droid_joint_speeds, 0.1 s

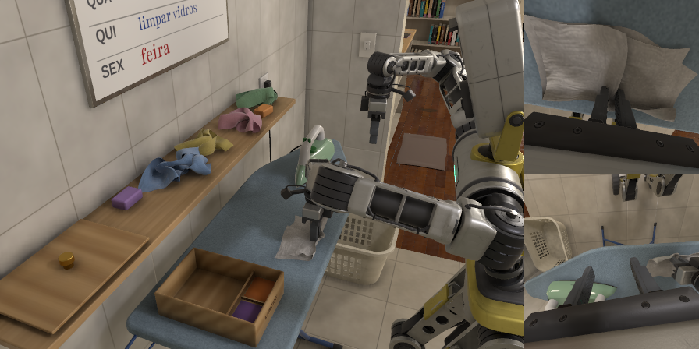R joints 142 65 -114 123 -60 99 -131, 320 -261 1112, 0 1 -100, -11 99 0, 58. L joints 102 5 -117 86 -75 65 -108, 430 -22 893, 0 -1 -100, -6 -100 1, 12. Torso joints 406. Base. Camera 236 941 1653, 30 -81 -50, -94 -33 -2

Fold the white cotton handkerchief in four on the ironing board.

[0.00, 0.00, 0.00, 0.00, 0.00, 0.00, 0.00, 0.48, 0.00, 0.00, 0.00, 0.00, 0.00, 0.00, 0.00, 0.91, 0.000, 0.000, 0.000, 0.00]
